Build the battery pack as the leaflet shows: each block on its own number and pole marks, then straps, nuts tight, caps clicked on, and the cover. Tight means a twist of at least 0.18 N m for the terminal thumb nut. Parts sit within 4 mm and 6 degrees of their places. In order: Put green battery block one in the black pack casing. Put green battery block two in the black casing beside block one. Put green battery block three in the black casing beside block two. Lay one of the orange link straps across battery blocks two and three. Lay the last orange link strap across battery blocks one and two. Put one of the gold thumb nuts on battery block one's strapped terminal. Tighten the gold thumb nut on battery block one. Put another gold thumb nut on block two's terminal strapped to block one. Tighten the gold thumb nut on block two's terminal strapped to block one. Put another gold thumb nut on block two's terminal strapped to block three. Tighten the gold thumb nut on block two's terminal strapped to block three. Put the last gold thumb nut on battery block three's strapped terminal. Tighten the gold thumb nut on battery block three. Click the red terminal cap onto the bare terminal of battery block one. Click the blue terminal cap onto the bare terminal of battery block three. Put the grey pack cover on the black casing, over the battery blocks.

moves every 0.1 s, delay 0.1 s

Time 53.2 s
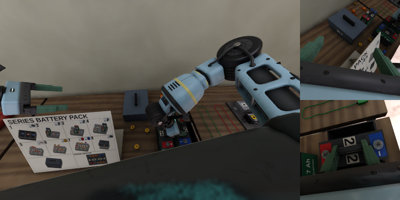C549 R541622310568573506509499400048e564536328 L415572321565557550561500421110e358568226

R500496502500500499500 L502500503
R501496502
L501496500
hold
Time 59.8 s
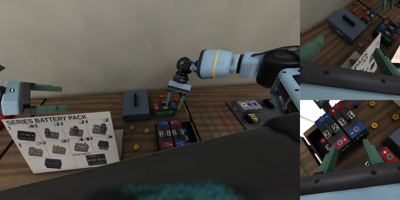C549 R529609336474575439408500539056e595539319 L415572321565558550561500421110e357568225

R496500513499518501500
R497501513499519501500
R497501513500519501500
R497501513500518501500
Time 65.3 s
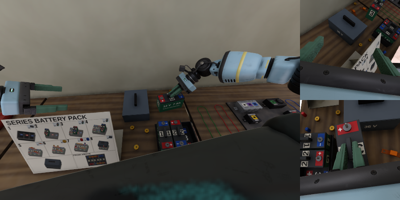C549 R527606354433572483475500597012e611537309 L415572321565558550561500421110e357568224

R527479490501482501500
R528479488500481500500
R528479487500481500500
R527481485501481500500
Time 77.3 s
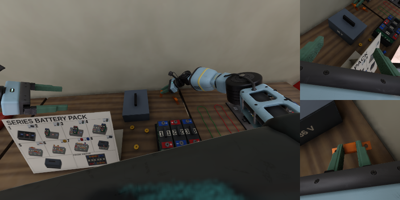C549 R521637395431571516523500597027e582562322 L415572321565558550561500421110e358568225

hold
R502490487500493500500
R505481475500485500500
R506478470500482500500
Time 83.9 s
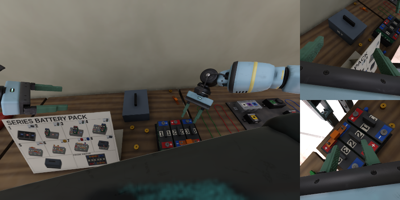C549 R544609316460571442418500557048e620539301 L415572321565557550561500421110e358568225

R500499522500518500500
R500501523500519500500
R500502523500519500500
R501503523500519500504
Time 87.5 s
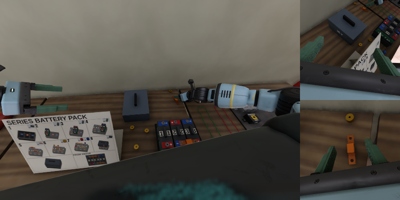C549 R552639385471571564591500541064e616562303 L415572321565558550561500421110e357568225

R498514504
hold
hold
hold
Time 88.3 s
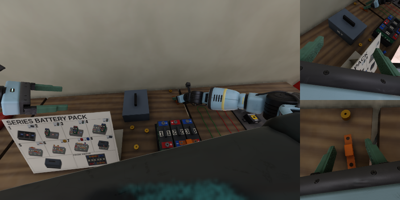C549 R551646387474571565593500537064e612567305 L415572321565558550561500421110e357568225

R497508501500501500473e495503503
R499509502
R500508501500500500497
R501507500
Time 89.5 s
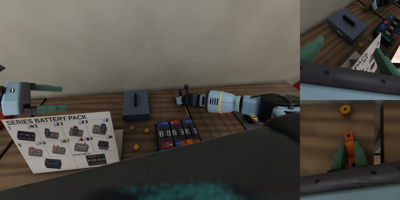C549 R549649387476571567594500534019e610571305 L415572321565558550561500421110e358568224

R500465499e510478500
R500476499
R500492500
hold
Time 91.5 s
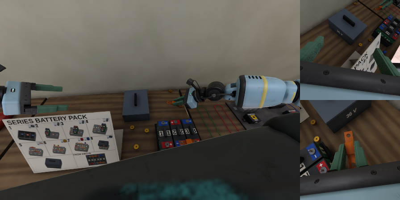C549 R533616349434570527537500593019e627544294 L415572321565557550561500421110e358568225

R488499466500482500500
R488500465500482500500
R489502466500482500500
R489503469500484500500
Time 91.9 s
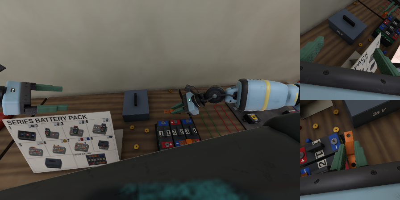C549 R528615332429570506508500600019e628545293 L415572321565558550561500421110e358568225

R491504473500486500500
R495502484500492500500
R498501495500497500500
R500500500
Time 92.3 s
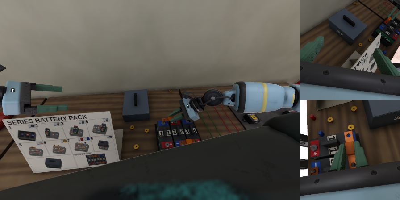C549 R525616322429570494491500600019e627547294 L415572321565558550561500421110e358568225

hold
R500501501
R499506501
R499511501499499500500
R500511501
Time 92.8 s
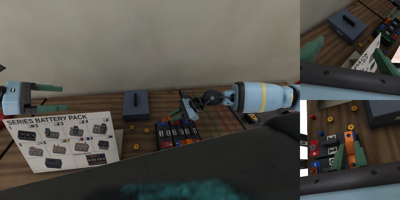C549 R524617323429570494491499600019e627547294 L415572321565558550561500421110e358568225

R500508501
R500507500
R500508499
R500508500
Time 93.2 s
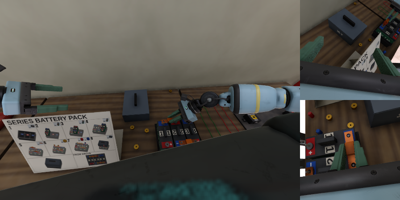C549 R524621323429570493490500600019e625549296 L415572321565558550561500421110e358568225

R500508500
R500506500
R500503501
hold
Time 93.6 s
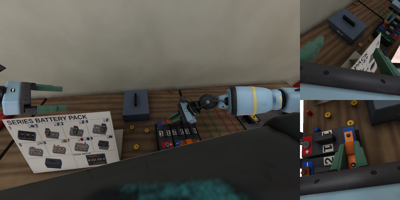C549 R524624323429570493490500600019e625551296 L415572321565558550561500421110e358568225

hold
hold
R501501500500500499515
hold
hold
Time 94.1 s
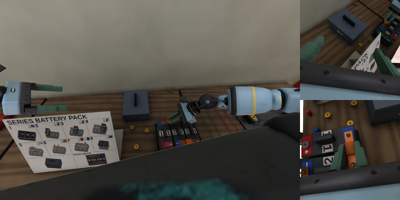C549 R524625323429570493490500599027e625551296 L415572321565558550561500421110e358568225

R499500500
R499491500
R500475500
R493470499501500497505e499483503
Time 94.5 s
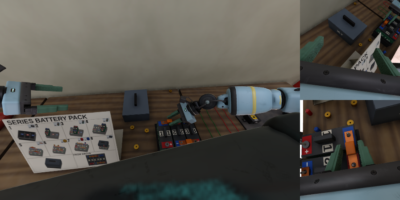C549 R524625323429570492490501599034e625550296 L415572321565558550561500421110e358568225

R479480498501500490500
R470491498502500484507
R466498499502500482500
R467507499501501483507
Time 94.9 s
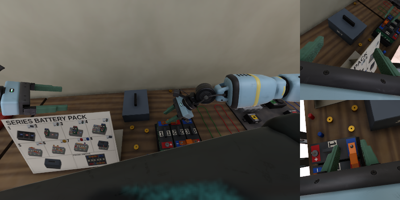C549 R518614322437577493490500599045e618541304 L415571320565558550561500421110e357568225

R469514498502501483500
R472520498502501483507
R475525498502501483500e438495525
R478529498502500483500
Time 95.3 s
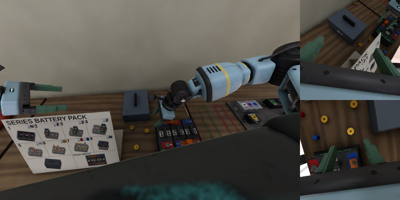C549 R503619321462592496490500599060e594535319 L415572320565558550561500421110e357568225

R481530499502500483500
R486535499501500483500
R489538500501500484500
R492537499502501487500
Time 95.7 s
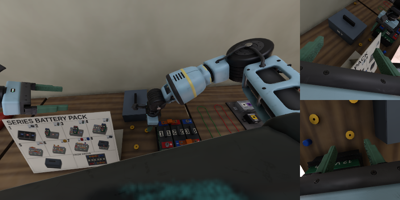C549 R496632321484599498490500599060e568538327 L415572321565558550561500421110e358568225

R496531499501500493500e472516500
R499521500e487511500
R500509500500500500500
hold
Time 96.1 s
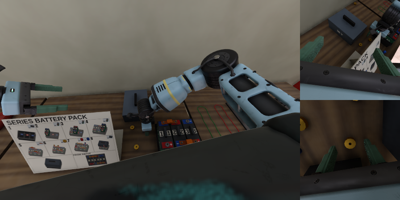C549 R493647320500600499490501599060e555545327 L415572321565558550561500421110e358568225

hold
hold
R501503501500500500490
R501507501500500500484
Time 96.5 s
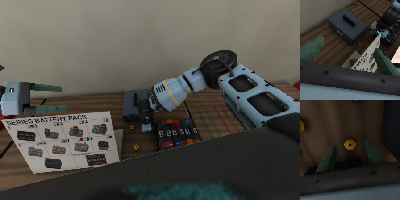C549 R493647320500600500490500599060e555546327 L415572321565558550561500421110e358568225

R501508500
R500507500500500500497
R500507500
R500506500500500500460
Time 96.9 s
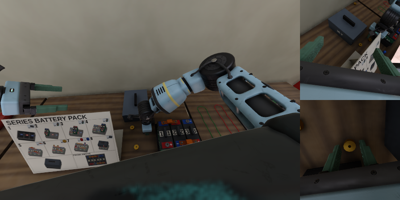C549 R493650321500600500490500599041e554548327 L415572321565558550561500421110e357568225

R500504500
hold
hold
R500499500
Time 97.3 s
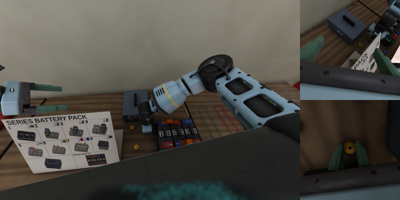C549 R493652321500600500490500599025e554549327 L415572321565558550561500421110e357568225

R500493500
R500483500
R500473500
R500469499
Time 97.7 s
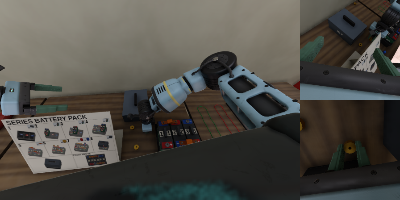C549 R493647321500600500490500599025e555547327 L415572321565557550561500421110e358568225

R500479500
R500493500
R500500500
hold
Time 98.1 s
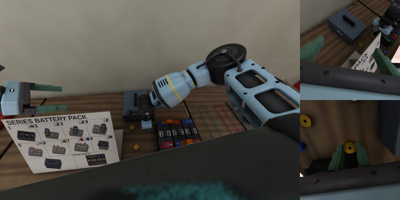C549 R493640321500600500490500599025e557541327 L415572321565558550561500421110e358568225

R500498500500499500500
R502487500500493500500
R504476500500487500500
R506472500500484500500e510477498
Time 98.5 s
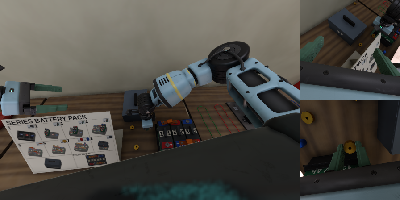C549 R494636321500600500483500599025e558540327 L415572321565558550561500421110e358568225

R509473500500483500500
R513474500500483499500
R517476500500484499500
R520480501500484500500
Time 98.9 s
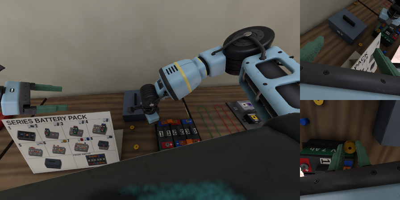C549 R498624321500600500459500591025e564531326 L415572321565557550561500421110e358568225

R523483501500483500500
R526487501500483500500
R528492502500484499500
R526498502500485499500
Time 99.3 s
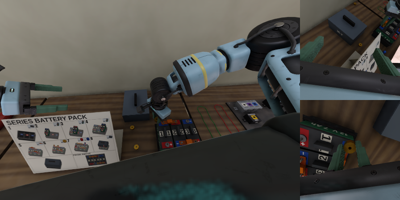C549 R507618321500600500440499580025e575526324 L415572321565557550561500421110e358568225

R522503501500487500500e519498494
R513503501500492500500e511498496
hold
hold
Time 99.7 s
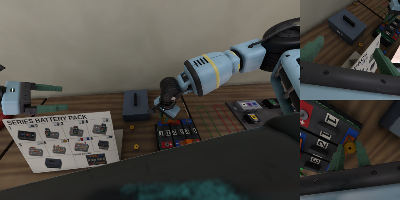C549 R516618322500600500426499567025e584525322 L415572321565557550561500421110e357568225

R500500500
R500501500
R501507500
R502512499
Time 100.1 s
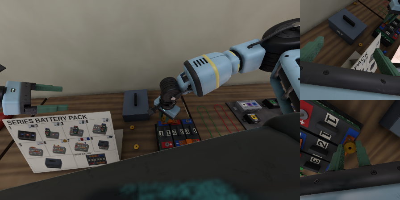C549 R516619322500600500426500567025e584525322 L415572321565558550561500421110e358568225

R501510499
R500506500
R500504501
R501503501
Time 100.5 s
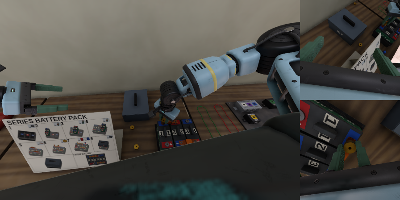C549 R517623322500600500426500567025e584528322 L415572321565558550561500421110e358568225

R501502501
R502502502
R501502501
R501502501
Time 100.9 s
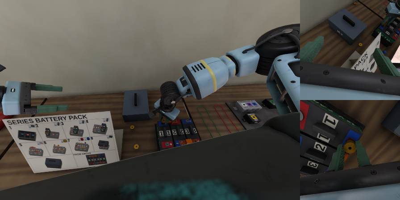C549 R517623322499600500426500567025e584528322 L415572321565557550561500421110e358568225

R500502500
hold
hold
R500503500500508500500
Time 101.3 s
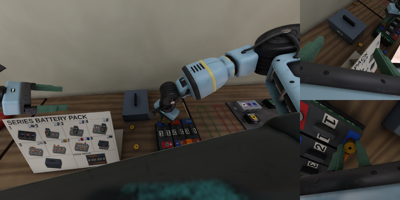C549 R517624322500600500426500567025e583529323 L415572321565558550561500421110e358568225

R500505500500516500500
R500506500500519500500
R500504501500521501500
R501504501500534501500e500502501
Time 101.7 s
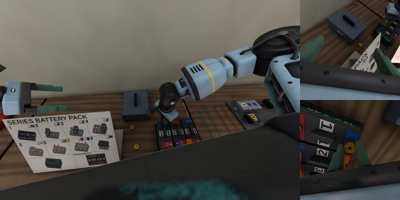C549 R517624322500600500443500582025e583530323 L415572321565558550561500421110e358568225

R501504501500548501500e499501501
R501504501500554500500
R500504501500555500500
R500504501500556501500
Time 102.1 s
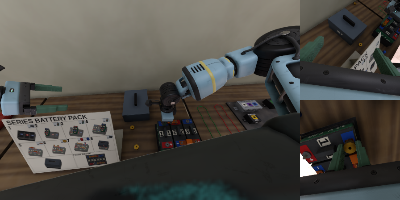C549 R517624322500600500498500600025e584529323 L415572321565557550561500421110e358568225

R500504501501551501510e501503500
R500504500500525500509
R499503500500496500500
R499501500500472500500
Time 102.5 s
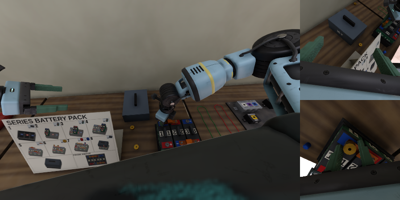C549 R517625322500600500557500582034e584531323 L415572321565558550561500421110e358568225

R499499500500458500500
R500499500500453500500e497495500
R500500500500452499500
R499500500500452499500
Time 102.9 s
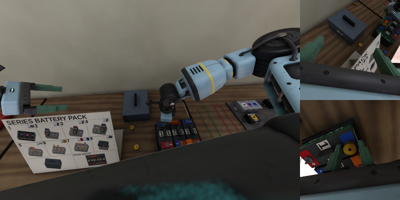C549 R517625322500600500499500600034e583530323 L415572321565558550561500421110e357568225

R500500500500452500500
R500500500500452500500e499497499
R500500500500459500482
R500500500500494500500
